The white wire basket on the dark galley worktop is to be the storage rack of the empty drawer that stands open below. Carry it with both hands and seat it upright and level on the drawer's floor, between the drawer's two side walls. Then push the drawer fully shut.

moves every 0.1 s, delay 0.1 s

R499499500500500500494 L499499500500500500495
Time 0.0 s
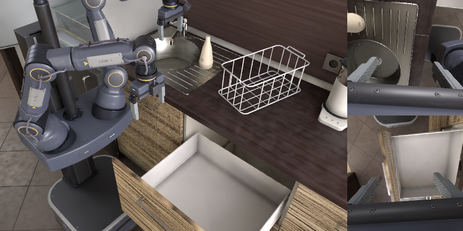C542 R478678457500600500569500572110e400629456 L497670578500600500431500428110e421620562

R503500506501500498500 L503499499500498499500
R511501515503501496482 L511499497500495498486
R520502526506502493500 L521499495500492496500
R530503536508503489484 L530500493499488495482
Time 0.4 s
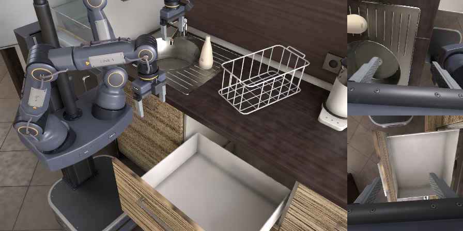C542 R483679463506600504570493571092e402630457 L502670577503600500436502423096e424620562

R536503543509504487500 L536500492499485494500
R537503544510504486484 L538500492499484494488
R538503545511504485500 L540500492499483493500
R537502543511504485484 L540501492500483492489
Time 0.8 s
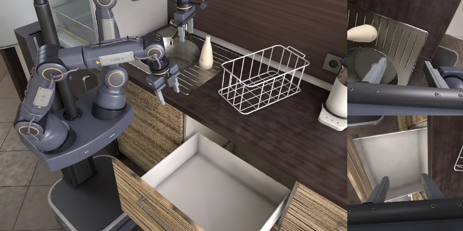C542 R500681482526595517570469564062e407632461 L519671573511599500456505410073e435620565

R537502542511504484500 L540501492500483492500
R536502539511504484492 L538501493499483492494
R534501536511504485500 L537502494499483492500
R533501534512504485500 L537503494499482493500
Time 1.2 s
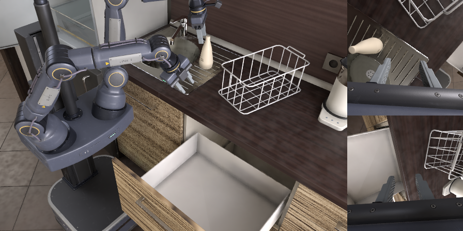C542 R517682498548583529564445553040e412635464 L537672569522598503481508402056e446621568

R531501531512505484500 L537504494499482493500
R530501529512505484500 L535504494500482492500
R528500527511504484500 L534504495500482492500
R527500524511504484500 L533504495499483492500
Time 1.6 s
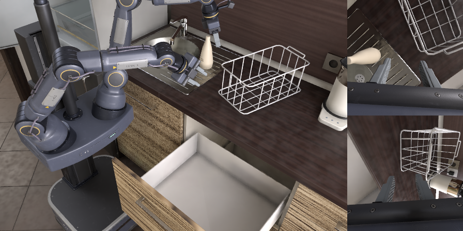C542 R531683511567564537552424538040e416638467 L553674566530595510509507401056e458625570

R525500521511504484500 L532505496499483492500
R523500517511504484500 L531506497499483493500
R521500515511504485500 L530506497499483493500
R518500512510504486500 L526506498500484493500
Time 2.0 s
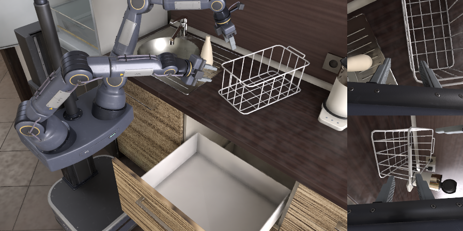C542 R542683519582541541534409522040e422643467 L568677564536592517535503406056e469629570

R513499509508503489500 L519504499500487494500
R508499505506503492500 L513503499500491496500
R503498502504502495500 L507501500500495497500
R500499501
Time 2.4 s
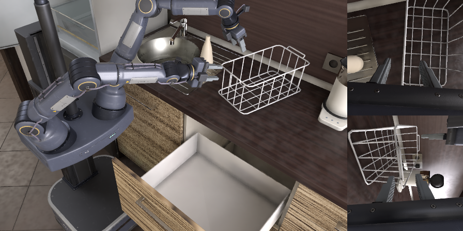C542 R547683521588526540523404512040e426647466 L574679564539589522549500413056e475632568

hold
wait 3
R498499500
R497498500 L497498500
hold
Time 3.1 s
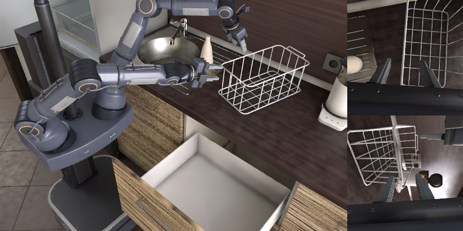C542 R547683521588526540523403512040e426647466 L575679564540589522549500413056e474632568

L497498500
hold
hold
R503504503500500500497 L501505501500500500496
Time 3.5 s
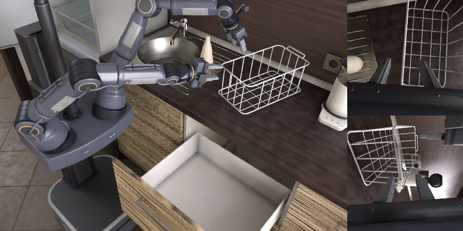C542 R547683521588526540523403512040e426647466 L574679564540589522549500413056e474632568

R509508506500500499494 L503513503500500500489e507505504
R514511509 L506521506
R517511511499499500491 L508524507500500500484
R518509511 L508525507
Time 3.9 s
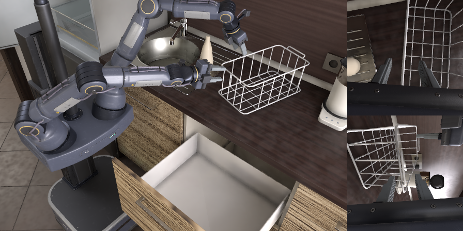C542 R553688525588526541523403513031e432654470 L577687566539589522548500413040e477634570

R519507511500500500497 L509526507500500500496
R517505509 L508523506
R514504508 L507520505
R509502505500500499500 L505514504
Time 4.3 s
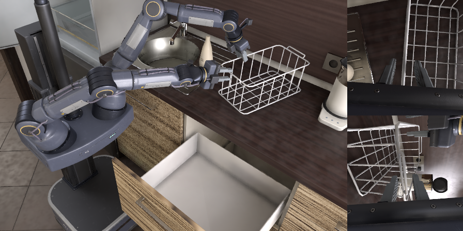C542 R561691529587526541523404513028e437663476 L581698568539589522548500413036e481637570

R505501503 L503509503
R502500501 L501503501
L499500500500500500497
L498499500500500500497
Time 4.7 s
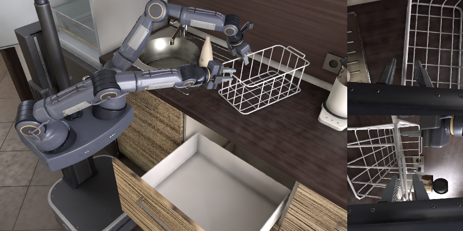C542 R563691529588526541522403513028e439665477 L583701569539589522549500413036e483638570

R498498500500500500472
hold
L499498499500500500467
hold
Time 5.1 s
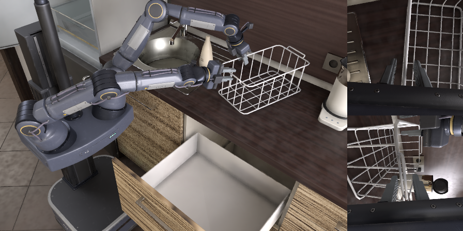C542 R563691529588526541522403513028e439665478 L583700569539589522549500413019e483638570

hold
hold
hold
hold
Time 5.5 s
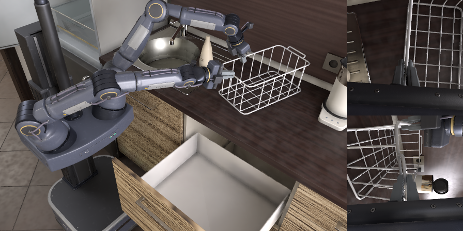C542 R563691529588526541523403513005e439665478 L583700569539589522549500413004e483638570

L498498500
R498494500 L498494500
R498488500 L498489499
R497483499 L498484499
R496482498 L497481498
R496484498 L496482498
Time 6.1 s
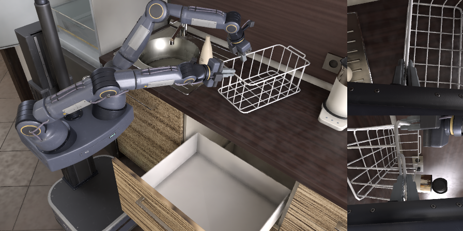C542 R563687529588526540523404513005e437662478 L582697569537590521549501413004e483638570

R496487497 L496485497
R497493498 L497491497
hold
R498498500 L499497500
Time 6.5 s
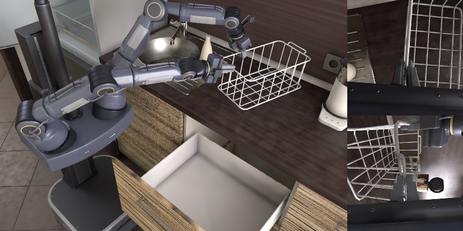C542 R562683528587526541523403513005e436661478 L581692568537590522549501413004e482637569

L499497500
hold
hold
R489498490 L490496489500501498500
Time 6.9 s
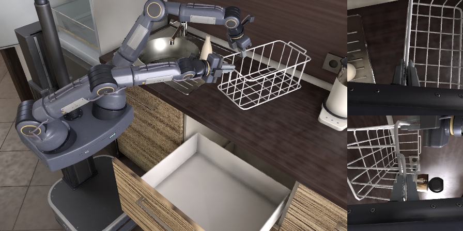C542 R562683528588526541523403513005e436661478 L581692568537590522549501413004e482637569

R479497479500501499500 L481495478
R469495468500502499500 L472493466500503498500
R463495464499503500500 L468494461500504498500
R460496461499504500500 L467495458500505499500
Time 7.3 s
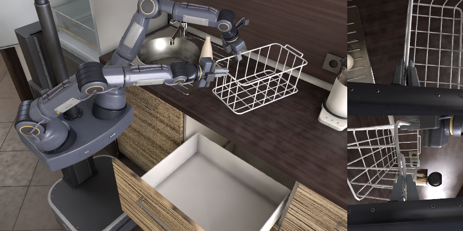C542 R550681516589525538523403512005e426648465 L571691555539590521546501411004e473631568

R460497462499504500500 L467496457500506499500
R459498462499505500500 L467497456500507499500
R458498463499507500500 L468497456499508499500
R457499464500509500500e460473497 L470497456500510498500
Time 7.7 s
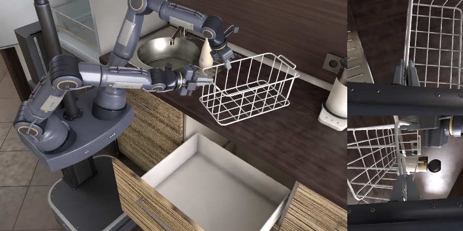C542 R532681500592526529524403510005e410636456 L556691537540590517538501407004e466627567

R455499464500511500500 L470497453500512498500
R455499466499513500500 L472497451499514499500
R457499468499515500500 L475498451499516499500
R460501472499516500500 L479498452499518498500e504501499
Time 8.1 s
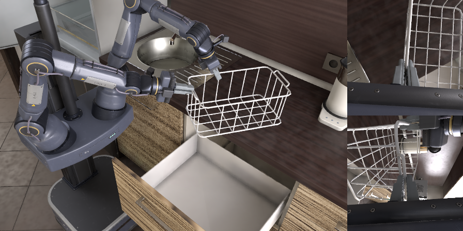C542 R513681485596526510525403504005e392624462 L544691516543590508518501402004e464626566

R463500475499517500500 L481498453500518498500
R466501478500518500500 L483499454500519499500
R469501478500518500500 L484499454499519499500
R469504476499518501500 L483501451499519499500
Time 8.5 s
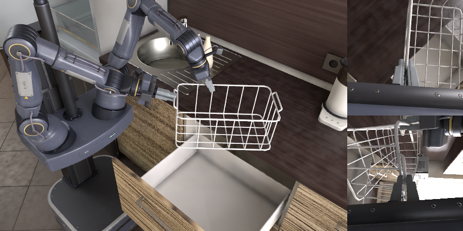C542 R498681475595526483526403497005e380620473 L537691497544590496490501401004e468627564

R469507474499518502500 L482504448499519499500
R471513474500518504500 L482510448499518499500
R476518477501517506500 L484516453499517499500
R482527486502516508500 L488524462498516499500e521511487
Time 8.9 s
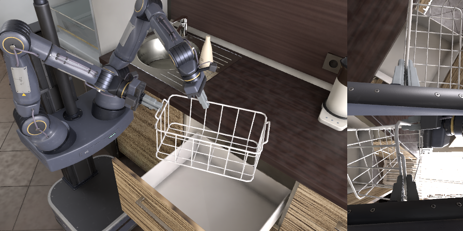C542 R486687465585531458529405488005e375619478 L529696475541590485463501407004e477631556

R487535495504514510500 L492531473498514499500
R494544502505512512500 L497540484499512499500
R497552504507510514500 L500548489499509500500
R499556505508508514500e536513518 L501553493499507500500
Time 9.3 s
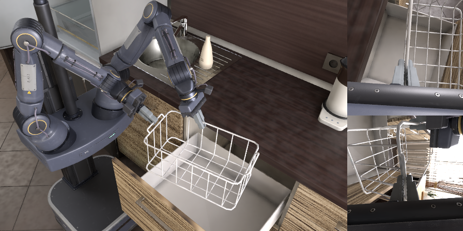C542 R482705464570549447541413473006e386622485 L527715466537590476446501416004e486637551

R499555506508506514500 L501552495499507500500
R499554507508506513500 L501551496499506500500e522520490
R499556507509506513500 L501553496499507500500
R500555508509506513500 L501552497499507501500
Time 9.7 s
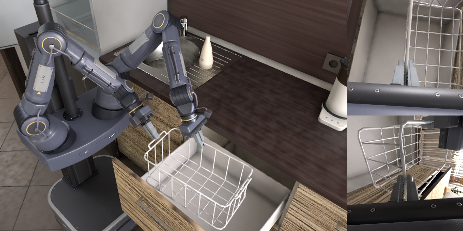C542 R483730467553567449552426457006e403629489 L528739463535589472437501422004e495645545

R499555509509506513500 L501551498499506501500
R498554508508505511500 L500551498499505500500e520528485
R498555506506503509500 L500552499500504501500
R498555504504501505500e533534514 L500552500
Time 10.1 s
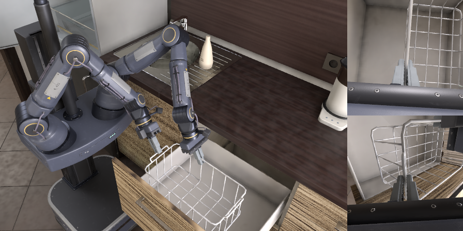C542 R484754470538580454558441444006e419641488 L528763462533589469431501428004e503657537

R497554502501500502500e528536525 L500550500
R496555502e526542528 L499552501499500501500
R497554502e523544526 L499551501
R498545501e518539521 L500542501
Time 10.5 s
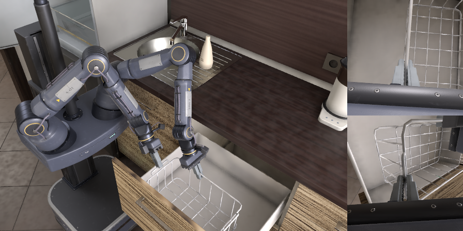C542 R484777470537581455558442443005e430658500 L528786462533589469430501429004e510673531

R497535501e514532514 L499532501
R497521501e508520508 L499519501
R497512500e505512503 L500510500
R498506501e503507501 L500504500
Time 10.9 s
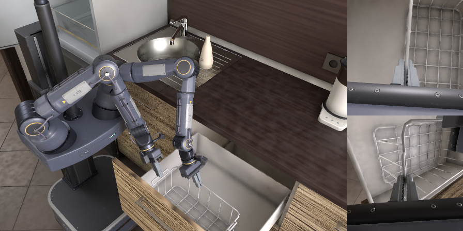C542 R484788470537581455558442443005e434668505 L528797462533589468430501429004e513684529

R498504501e502505501 L500503501
R498502501e501503500
Re501501499
hold
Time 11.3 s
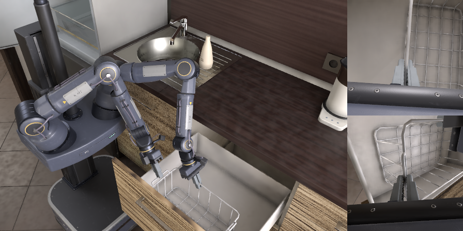C542 R483790470537581455558442443005e435669505 L528798462533589468430500429004e513685529

hold
R499499500500500500500 L499498500500500500500
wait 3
R499499500500500500523 L499499500500500500530
hold
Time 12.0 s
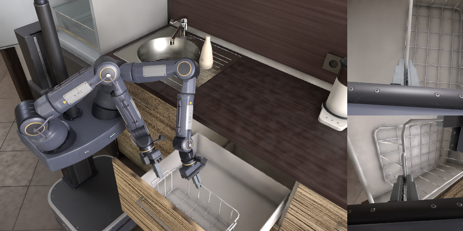C542 R483790470537581455558442443005e435669505 L528798462532589468430500429004e513685529

hold
hold
hold
hold
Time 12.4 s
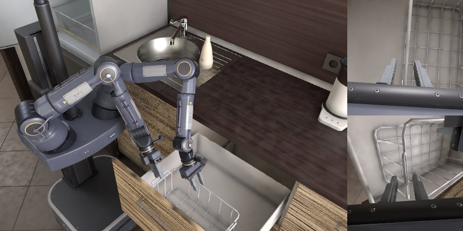C542 R483790470536581455558442443028e435669505 L528798462532589468430500429034e513685529

hold
R497491503500499500500 L497492503
R494481507 L494483507501499500500
R492467509503498500500 L489470511
R491456509507496499471 L485460513
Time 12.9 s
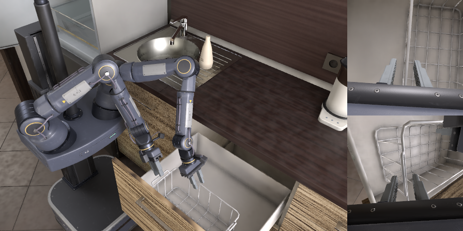C542 R482784473537582456559443443028e431661503 L526793464532589469430500428034e512678532

R489451504510494497500e470451483 L485456514
R486449499512493497500e465451480 L487454513
R482451492513493497500e464452465 L489453512
R480452487513492497500 L491452512
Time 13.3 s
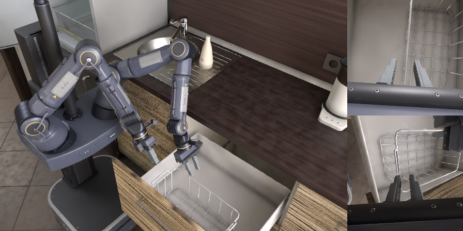C542 R477763474544586472562449441002e416639493 L521774470533589469430500428034e505659539

R478457483514492497500 L493452512
R478459480514492497500 L495451513
R477461476513492496500 L496452513
R475464474513493497500 L497454514
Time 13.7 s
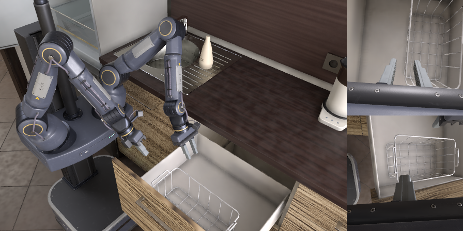C542 R468744466550586496567458439000e396625469 L519753476533589469430500428034e492642549

R473470470513493497500 L498454513
R470477467513492497500 L498452514
R470489463513492497500 L499454513
R471501461513493497500 L501457513
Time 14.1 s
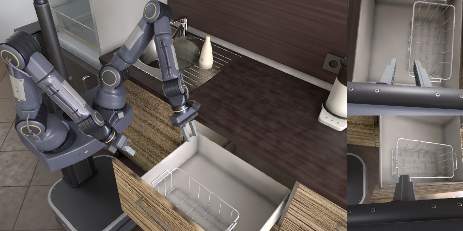C542 R456732453554582518572466440000e379622457 L518733482533589469430501428034e479632561

R474509459512493497500 L503457515
R478515459512493497500 L504458515
R489523468513492497500 L505460515
R501530480514492497500 L505463514
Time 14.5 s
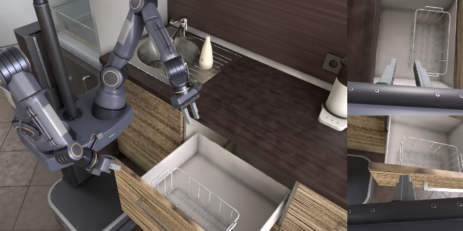C542 R445737436555574539577473442000e385629440 L520714488533589469431501428034e465627567

R511538490512493497500 L503475510
R515544496510494497500 L501490505
R516540504506497498500
R514531510502499500500
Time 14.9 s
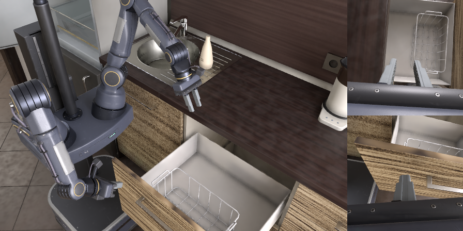C542 R450755432553563556582479446000e401648424 L522706491532589469430500428034e460625569

R508516510500500500500
R503506505
L499500500
R499499500
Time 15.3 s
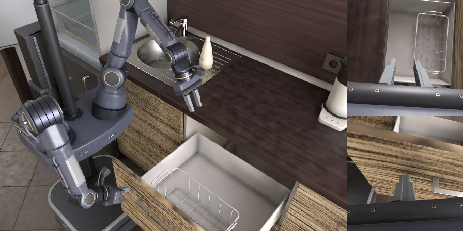C542 R453761435553563557582479446000e404651423 L522706491533589469430500428034e460625569

hold
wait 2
R500499500 L500499501
hold
hold
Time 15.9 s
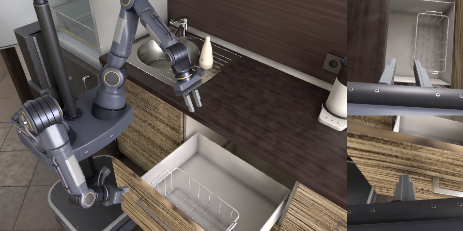C542 R453761434553563557582479446000e404651423 L522706491532589469430500428034e460625569

L499500501
hold
R502500504
R509500511e508500507
R516499519
R520499524
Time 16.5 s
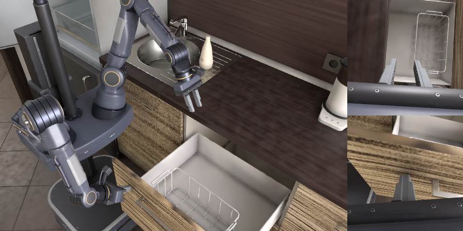C542 R456761437553563557582479446000e406651425 L522706491532589469430501428034e460625569

R528499532
R535499540
R539499544e522503521
R541499546 L500499501
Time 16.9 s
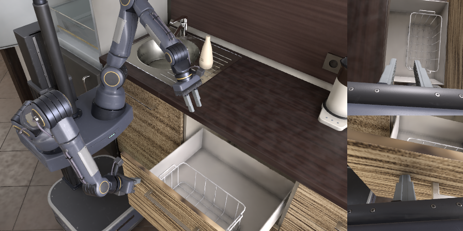C542 R467761449553563556582479446000e413651431 L522706491533589469431501428034e460625568

R540499545
R540499545
R540499545
R541499545e523509528
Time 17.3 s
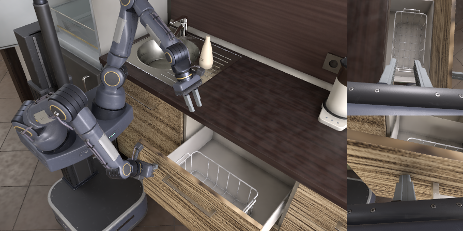C542 R484761467553563556582479446000e422653440 L522706491533589469431501428034e460625569

R540499545 L500500501
R540499544
R540499544
R541499545
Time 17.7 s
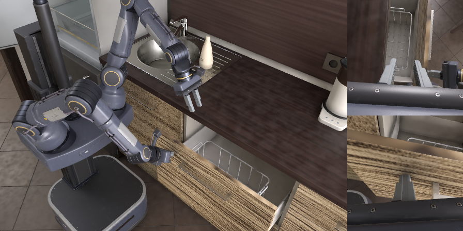C542 R501761484553563557582480446000e431657452 L522706491532589469431501428034e460625569

R541499545e518516536
R540499544e517518538
R538499541
R531499533
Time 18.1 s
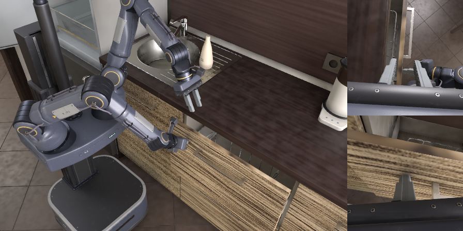C542 R518761502553563557582480446000e438664467 L522706491533589469430501428034e460625569

R523499524
R516499517
R512499513
R510499510
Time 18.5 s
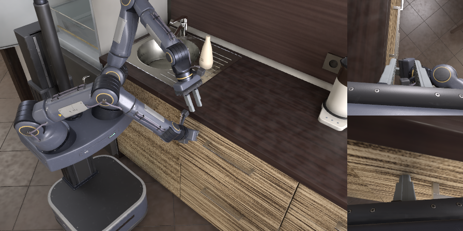C542 R527761511553563557582480446000e441669474 L522706491532589469430500428034e460625569

R508499507
R505499505
R507499506
hold
